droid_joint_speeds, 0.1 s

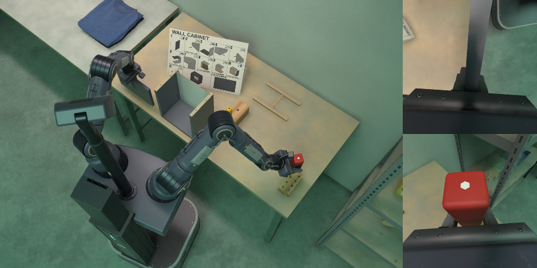R joints 14 34 -50 108 -23 -22 -147, 390 -652 190, 45 -63 -63, -81 -59 1, 42. L joints -20 48 -41 92 14 45 56, 509 271 140, 1 0 -100, -97 26 -1, 16. Torso joints 571. Base. Camera -403 -620 1924, 39 22 -89, 42 -91 -4

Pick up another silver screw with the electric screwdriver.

[0.02, 0.09, 0.00, 0.01, 0.05, -0.08, 0.01, 0.71, 0.00, 0.00, 0.00, 0.00, 0.00, 0.00, 0.00, 1.00, 0.000, 0.000, 0.000, 0.00]
